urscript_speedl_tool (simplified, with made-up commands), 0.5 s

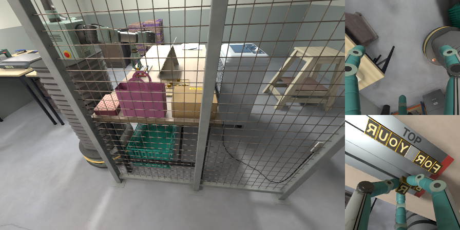R -365 516 1393, 0 100 0, -11 0 -99, 20, tips 0 -15 143, 18 7 145, -18 6 145. L -1071 310 1575, 0 100 0, 99 0 -17, 142, tips 0 82 147, 71 -41 147, -71 -41 147. Base. Camera 579, -3 63 78, 100 5 0

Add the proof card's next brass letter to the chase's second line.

right: speedl(in_tool([0.003, 0.003, 0.043, 0.01, 0.00, 0.03]), a=5)
right: rq_move(246)
right: set_thumb([0.000, 0.000, 0.000])
right: set_index([0.000, 0.000, 0.000])
right: set_middle([0.000, 0.000, 0.000])
left: speedl(in_tool([0.000, 0.000, 0.000, 0.00, 0.00, 0.00]), a=5)
left: rq_move(0)
left: set_thumb([0.000, 0.000, 0.000])
left: set_index([0.000, 0.000, 0.000])
left: set_middle([0.000, 0.000, 0.000])
set_base([0.000, 0.000, 0.000])
